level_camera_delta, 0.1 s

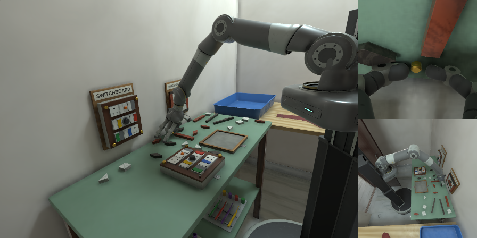R -81 465 1075, -29 95 15, -53 -3 -85, 24, tips 0 -24 157, 30 125 157, 0 22 160, -30 124 157. Base. Camera 1291, -2 33 94, 100 8 0

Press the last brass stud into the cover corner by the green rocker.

R501502500500500500501t500500500i500499500m500499500r500500500 B500500500
